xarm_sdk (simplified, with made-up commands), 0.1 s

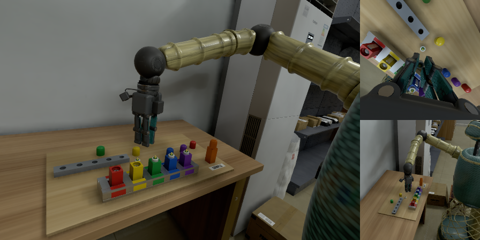R 618 161 111, 0 0 -100, 40 -92 1, 15. Camera 162 448 355, 69 -65 -30, -65 -75 13
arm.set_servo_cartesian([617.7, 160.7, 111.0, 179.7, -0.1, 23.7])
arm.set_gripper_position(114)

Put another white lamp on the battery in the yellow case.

arm.set_servo_cartesian([579.9, 194.7, 120.9, 179.7, 0.1, 23.7])
arm.set_gripper_position(55)
